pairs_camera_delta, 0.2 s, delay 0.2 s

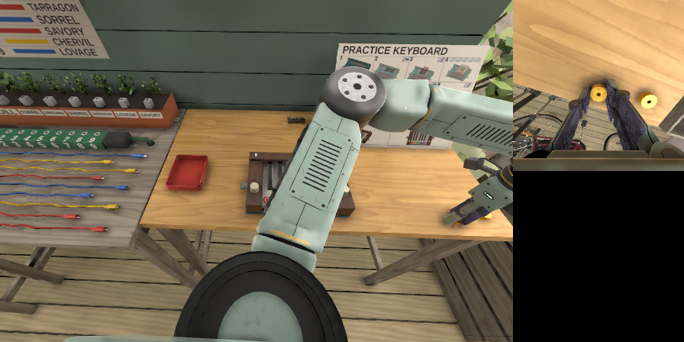R 506 114 511, 0 62 78, 95 -24 19, 25. Base. Camera 495, 0 -62 -78

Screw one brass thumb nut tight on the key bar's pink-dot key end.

position x=-33 y=-49 z=-30 rotation rx=+0.1 ry=-2.7 rz=-3.5 grip=-25 | base forward=+0 left=+0 turn_left=+0.0
